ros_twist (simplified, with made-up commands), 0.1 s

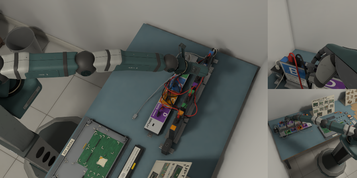R 589 -675 149, 61 -4 -79, -6 -100 0, 4, tips 18 33 107, 18 59 108, 7 45 63. Base. Camera -177 -811 1431, 36 27 -89, 47 -88 -7

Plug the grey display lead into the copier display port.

twist: {linear: {x: -0.010, y: 0.009, z: -0.010}, angular: {x: 0.01, y: 0.05, z: 0.10}}
gripper: {position: 0.000}
thumb: {thumb_x: 0.000, thumb_y: 0.000, thumb_z: 0.009}
index: {index_x: 0.000, index_y: 0.000, index_z: 0.000}
middle: {middle_x: 0.000, middle_y: 0.000, middle_z: 0.011}
cmd_vel: {linear: {x: 0.000, y: 0.000}, angular: {z: 0.00}}
